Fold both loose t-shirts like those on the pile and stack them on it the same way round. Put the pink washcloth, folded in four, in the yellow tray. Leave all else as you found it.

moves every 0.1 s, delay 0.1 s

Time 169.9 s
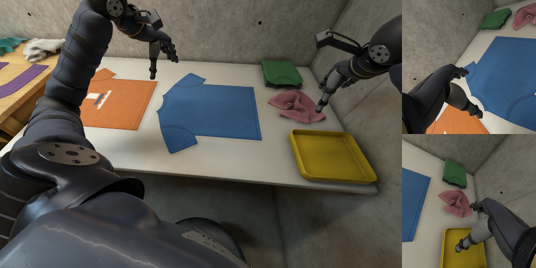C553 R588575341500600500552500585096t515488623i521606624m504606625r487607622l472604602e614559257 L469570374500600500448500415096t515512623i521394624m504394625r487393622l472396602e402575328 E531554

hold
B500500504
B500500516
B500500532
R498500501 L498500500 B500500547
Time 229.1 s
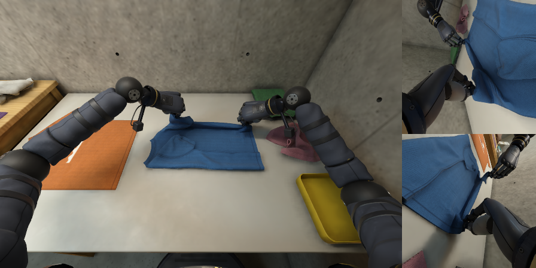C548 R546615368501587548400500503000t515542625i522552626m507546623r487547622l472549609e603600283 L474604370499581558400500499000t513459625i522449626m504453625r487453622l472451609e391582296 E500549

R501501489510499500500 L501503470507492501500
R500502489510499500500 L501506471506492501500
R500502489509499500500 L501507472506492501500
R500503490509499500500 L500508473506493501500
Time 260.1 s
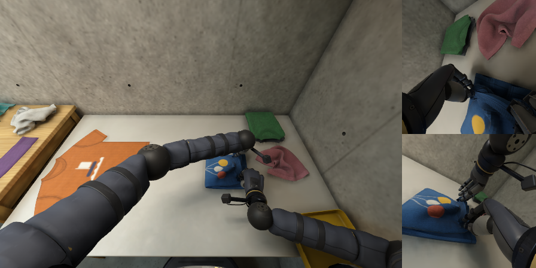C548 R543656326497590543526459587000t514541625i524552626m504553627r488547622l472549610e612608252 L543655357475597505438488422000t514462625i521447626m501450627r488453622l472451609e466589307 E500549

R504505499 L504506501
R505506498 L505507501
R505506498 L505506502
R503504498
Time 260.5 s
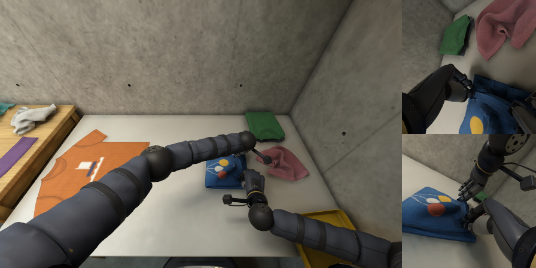C548 R544657326497590543526459587000t514541625i524552626m504553627r488547622l472549610e612608251 L545657358475597505438488422000t514462625i521447626m501450627r488453622l472451609e470590306 E500549

R501502499 L501501500
hold
hold
hold
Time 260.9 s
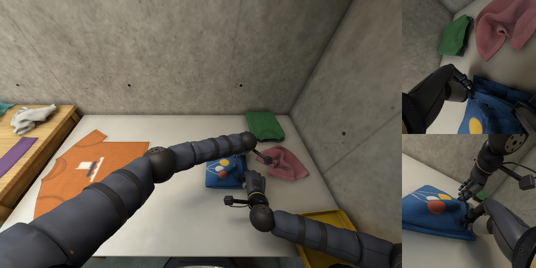C548 R545658326497590543526459587000t514541625i524552626m504553627r488547622l472549610e613608251 L546658358475597505438488422000t514462625i521447626m501450627r488453622l472451609e470590305 E500549

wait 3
Rt503518493i496487495m500493496r500501500l500501500 Lt506460479i499521490m504512493r500499500l500499500
Rt502507497i497497498m500501498r499508500l499507501 Lt503476489i500509495m503503496r499493501l499494501
Rt501492499i498509499m500511499r500515500l498516501 Lt501500497i501493499m501490499r499485501l499486501
Rt501484500i498511499m500514499r500518501l500517500 Lt501513499i500488499m502483499r499481500l500480500
Rt501482501i498515499m500514500r501510500 Lt500515500i500485500m502483500r501486499
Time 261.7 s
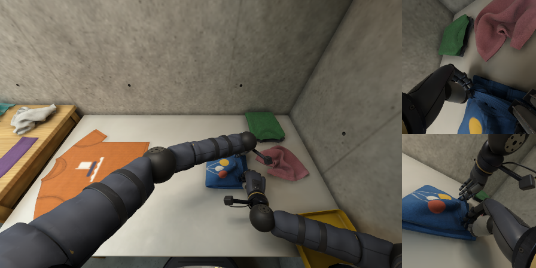C548 R545658326497590543526459587010t515536624i522559625m504562625r487561622l471563610e613608251 L545658358475597505438488422007t515463623i521441625m503441626r487440622l471438610e470590305 E500549

Rt500489500i499510500m500507500r500508499l501506499 Lt500514501m502489499r501491499l501492499
Rr500504499l501505499 Lt500505500i500496500m501497499l501497499
Lt500501500
Lt500499500m499501500l500499500
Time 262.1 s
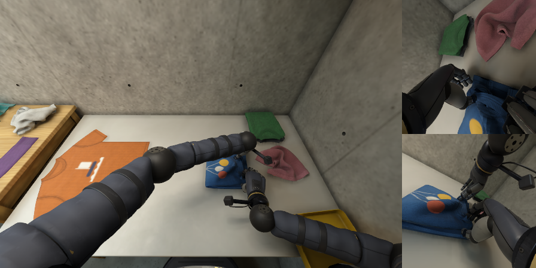C548 R545658326497590543526459587029t515525624i521569625m504569625r487568621l472570609e613608251 L545658358475597505438488422030t515476624i521431625m504431625r488431622l473430609e470590305 E500549

hold
Rt500500501
hold
R500498500 L500498500500501499500
R502495499499500499500 L502495501499501498500
R503491497497501498500 L504491503499501497500
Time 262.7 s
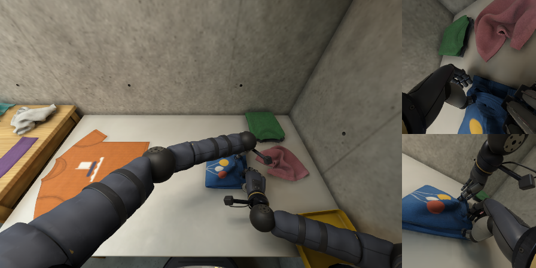C548 R545657325497590543526460588029t515525625i521569625m504569625r487569622l472571609e613607251 L546657358476597505438488423028t515475624i521431625m504432625r488431622l472429609e470590306 E500549

R504488496496502497500 L505488503499502496500
R505486497496502497500i500499500 L502486502499503496500
R504487498497501497500e503494506 L497486500499502497500
R504488498497501497500 L492487499499502497500
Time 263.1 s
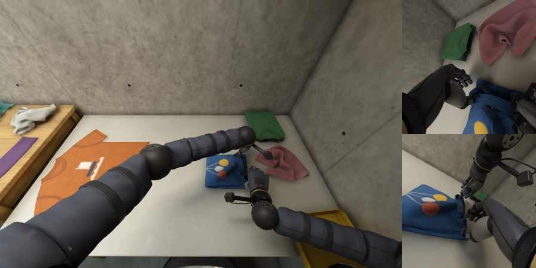C548 R547652324502593538527463589029t515525625i521568625m504569625r487569622l472571609e614605253 L547652359481598504435490425028t515475624i521431625m504432625r488431622l472429609e466588308 E500549

R503489498496501497500 L488488497499502496500
R503489499496501496500 L482488496500502496500
R503489499496501496500 L477488494500502497500e463496509
R503489499495501496500 L472488493500502497500e459494509
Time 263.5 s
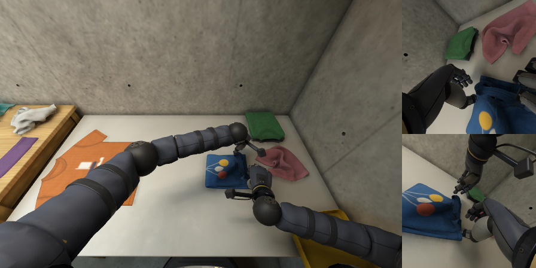C548 R549647323507594532526467591029t515525625i521568625m504569625r487569622l472571609e615604255 L540646357487599504432494427028t515475624i521431625m504432625r488431622l472429609e454588311 E500549

R503490499495501496500 L467487492500502496500e455497505
R503490499495500496500 L463487491500502496500
R503490499495500495500 L459487490501502496500
R502491500496500496500 L463490490501502497500
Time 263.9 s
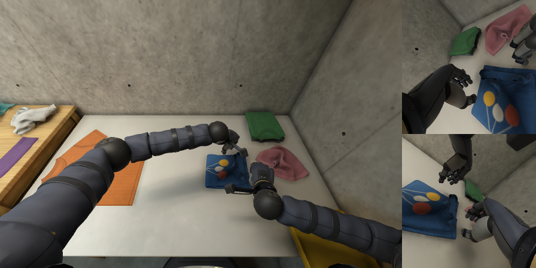C548 R551643322513596525525473593029t515525625i521568625m504569625r487569622l472571609e614604258 L524641354493600506429499429028t515475624i521431625m504432625r488431622l472429609e433588312 E500549

R501495500498500498500 L479494494
hold
hold
hold
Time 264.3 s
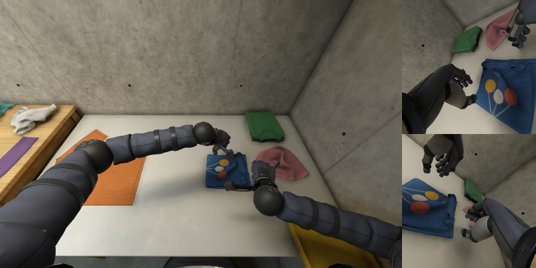C548 R551642322515596523524474593029t515525625i521568625m504569625r487569622l472571609e614603259 L519639352494600506429500430028t515475624i521431625m504432625r488431622l472429609e426588311 E500549

hold
L499500500
R499500499 L499500500
R499500499
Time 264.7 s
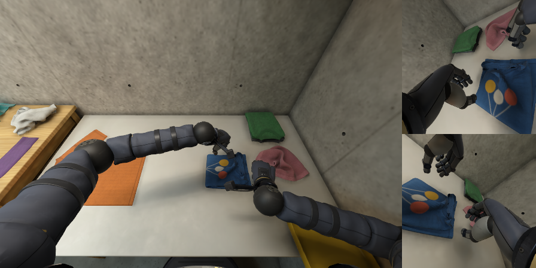C548 R551642322515596523524474593029t515525625i521568625m504569625r487569622l472571609e614603259 L519639352494600506429500430028t515475624i521431625m504432625r488431622l472429609e427588311 E500549

L500500500
hold
hold
B498500500
B488500500
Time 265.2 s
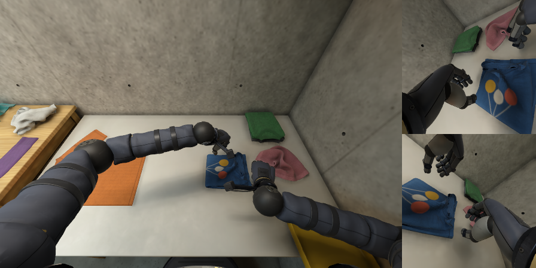C548 R551642322515596523524474593029t515525625i521568625m504569625r487569622l472571609e614604258 L519639352494600506429500430028t515475624i521431625m504432625r488431622l472429609e427588310 E500549

B473500500
B458500500
B449500500
B444500500
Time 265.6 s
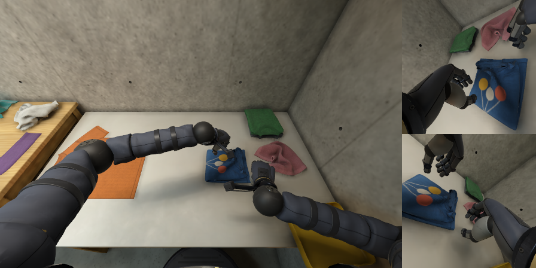C548 R551642322515596523524474594029t515525625i521568625m504569625r487569622l472571609e614604255 L519640352494600506429500430028t515475624i521431625m504432625r488431622l472429609e426588307 E500549

B446500500
B453500500
B465500500
B479500500
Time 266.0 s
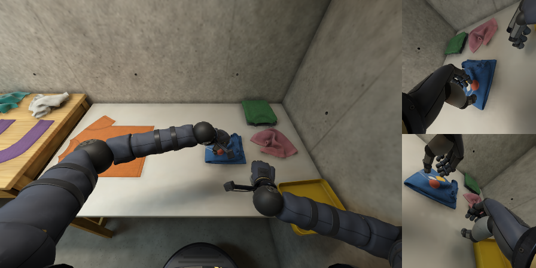C548 R551642322515596523524474593029t515525625i521568625m504569625r487569622l472571609e614604258 L519639353494600506429500430028t515475624i521431625m504432625r488431622l472429609e427588310 E500549

R500501503
hold
hold
hold
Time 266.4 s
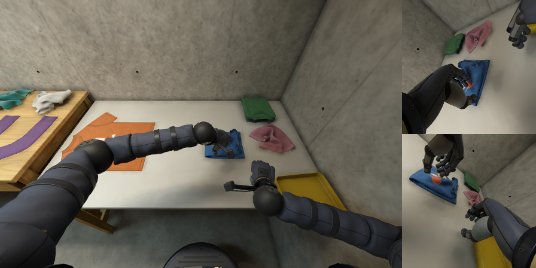C548 R551642322515596523524474593029t515525625i521568625m504569625r487569622l472571609e614604258 L519640352494600506429500430028t515475624i521431625m504432625r488431622l472429609e427588310 E500549

hold
hold
Re496509490
Re490518479
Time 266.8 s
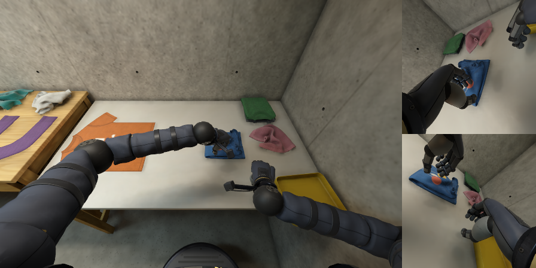C548 R551642322515596523524474593029t515525625i521568625m504569625r487569622l472571609e613605258 L519639353494600506429500430028t515475624i521431625m504432625r488431622l472429609e427588311 E500549

Re486522473
Re483523471
Re480523470
Re477522470
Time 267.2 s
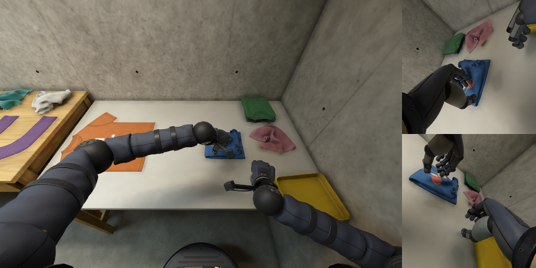C548 R551642322515596523524474593029t515525625i521568625m504569625r487569622l472571609e606615245 L519639353494600506429500430028t515475624i521431625m504432625r488431622l472429609e427588311 E500549

Re474521470
Re470521470
Re466520470
Re464517472
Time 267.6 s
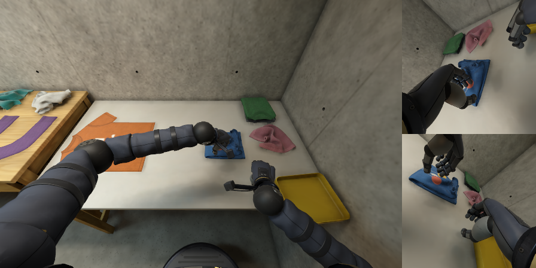C548 R551642322515596523524474594029t515525625i521568625m504569625r487569622l472571609e593624232 L519639352494600506429500430028t515475624i521431625m504432625r488431622l472429609e427588311 E500549

Re475510481
hold
R500501500
hold
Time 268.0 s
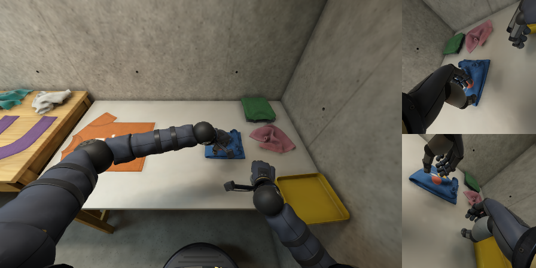C548 R551642322515596523524474593029t515525625i521568625m504569625r487569622l472571609e587626228 L519639353494600506429500430028t515475624i521431625m504432625r488431622l472429609e427588311 E500549

hold
R521499498496504500500t500506500i500495500m500495500r500495500l500495500
R542500496492509499500
R549501496491510499500t500506500i500495500m500495500r500495500l500495500
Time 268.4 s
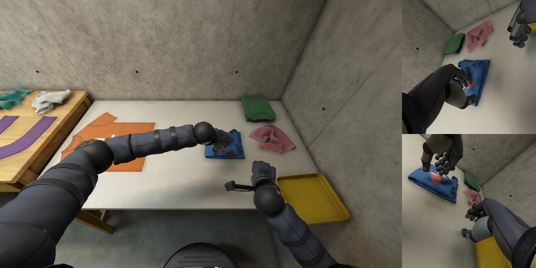C548 R557642322516597519528477593023t515527625i521565625m504566625r487566622l472569609e590625227 L519639352494600506429500430028t515475624i521431625m504432625r488431622l472429609e427588311 E500549

R547501497492510499500t500505499m500499500l500497500
R544501497492509499500t501514496i500493498m500497499e518491502
R541501498493508500500t500500499i500499500m500498500e517490502
R538502499494508500500e514491501
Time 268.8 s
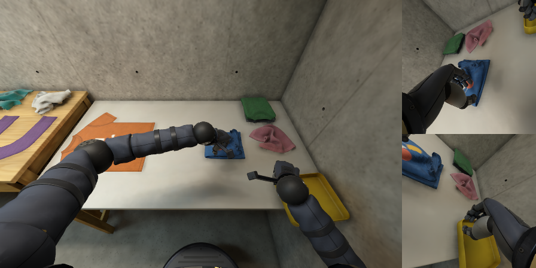C548 R577643319518598504541489591008t516538623i521559624m504562625r487563622l472565609e597621227 L519639352494600506429500430028t515475624i521431625m504432625r488431622l472429609e427588311 E500549

R535503498494507500500t499493502i500503501 L500500500
R532504498494506500500
R529504499495505500500
R525504500496504500500
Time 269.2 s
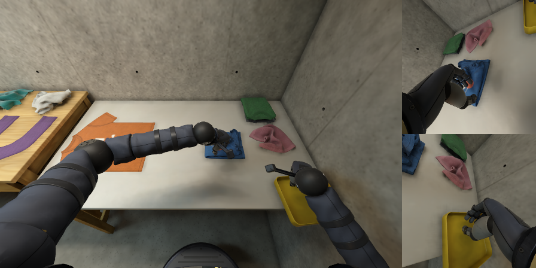C548 R592645318517598494550497587015t515532624i521562625m504562625r487563622l472565609e601618227 L519640352494600506429500430028t515475624i521431625m504432625r488431622l472429609e426588311 E500549

R522504500497503500500
R519505500498502499500
R515506500499502499500
R512509500
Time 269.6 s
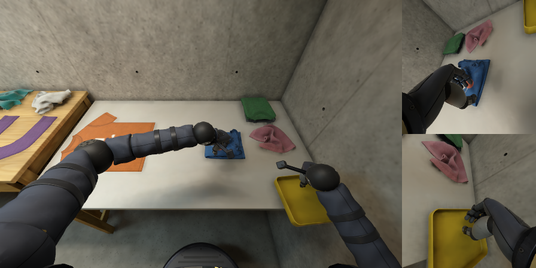C548 R601647318518598489553500585015t515532625i521562625m504562625r487563622l472565609e604616227 L519640352494600506429500430028t515475624i521431625m504432625r488431622l472429609e427588311 E500549

R510512501
R508516502
R507520503
R505524503
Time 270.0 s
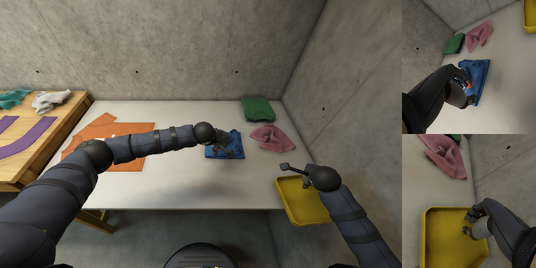C548 R605653318518598488554500584015t515532625i521562625m504562625r487563622l472565609e603616225 L519640352494600506429500430028t515475624i521431625m504432625r488431622l472429609e427588311 E500549

R503524504
R501516502
hold
hold
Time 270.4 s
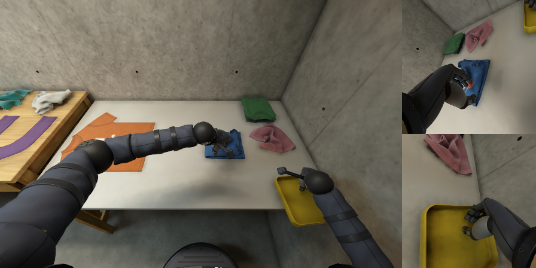C548 R607661320518598488554500584015t515532625i521562625m504562625r487563622l472565609e601618225 L519640352494600506429500430028t515475624i521431625m504432625r488431622l472429609e427588311 E500549

R500499500
hold
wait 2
R501500501
hold
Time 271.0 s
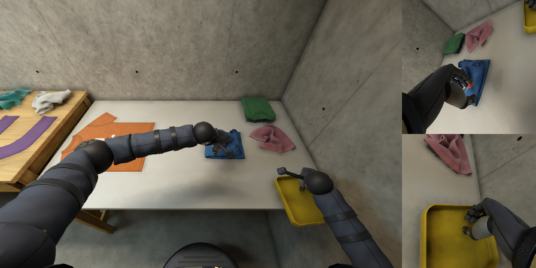C548 R607661320518598489554500584015t515532625i521562625m504562625r487563622l472565609e601618225 L519640352494600506429500430028t515475624i521431625m504432625r488431622l472429609e427588311 E500549

hold
hold
R500499506
R499499513
R499500516
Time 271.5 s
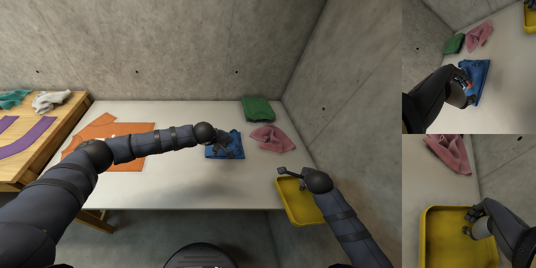C548 R607661322518598489554500584015t515532625i521562625m504562625r487563622l472565609e601618228 L519640353494600506429500430028t515475624i521431625m504432625r488431622l472429609e427588311 E500549

R499500516e501501516
R499500515
R500499515
R499500515
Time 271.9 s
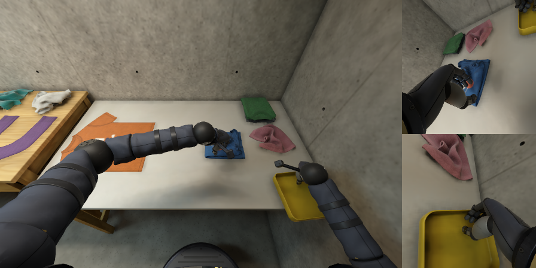C548 R607661328518598488554500584015t515532625i521562625m504562625r487563622l472565609e601619235 L519640352494600506429500430028t515475624i521431625m504432625r488431622l472429609e427588311 E500549

R499500516
R499500516
R499500515
R499500515
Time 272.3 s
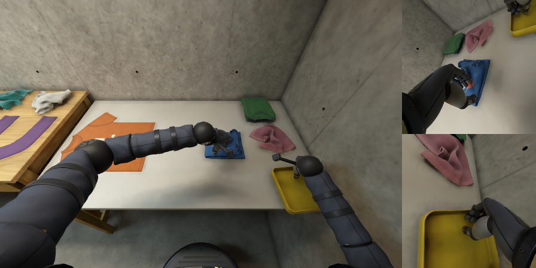C548 R607661335518598488554500584015t515532625i521562625m504562625r487563622l472565609e599620241 L519640352494600506429500430028t515475624i521431625m504432625r488431622l472429609e427588311 E500549

R499499516
R499499516
R499500514
R499500508
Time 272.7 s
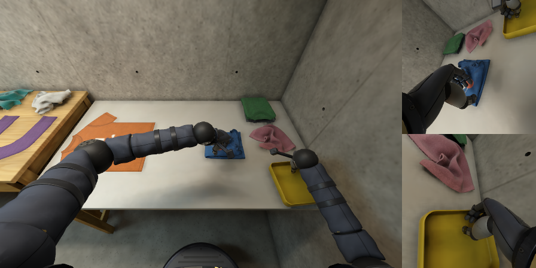C548 R606660342518598489554500584015t515532625i521562625m504562625r487563622l472565609e598620248 L519640352494600506429500430028t515475624i521431625m504432625r488431622l472429609e427588311 E500549

hold
R500500500
hold
R500499499t500496500i500504500m500504500r500503500l500503500 L500500501t500505500i500495500m500495500r500495500l500495500
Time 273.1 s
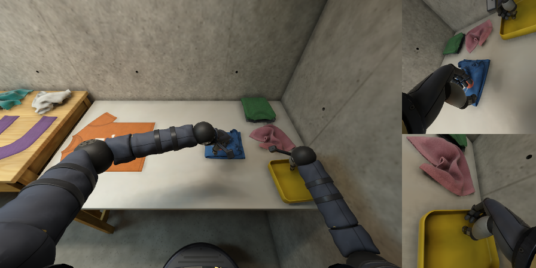C548 R606660344518598489554500584015t515532625i521562625m504562625r487563622l472565609e597620249 L519640352494600506429500430028t515475624i521431625m504432625r488431622l472429609e427588311 E500549

R500495498t500488500i500512500m500513500r500510500l500511500 L501501504500499500500t500513500i500487500m500486500r500488500l500487500
R500491497500499500500t500486500i500514500m500514500r500514500l500513500 L503502508499498499500t500518500i500483500m500483500r500487501l500483500
R499488497i500512500m500511500l500511500 L505503511499497499500i500487500m500487500r500487500
R499487496500498500500i500505500 L506504513499496499500
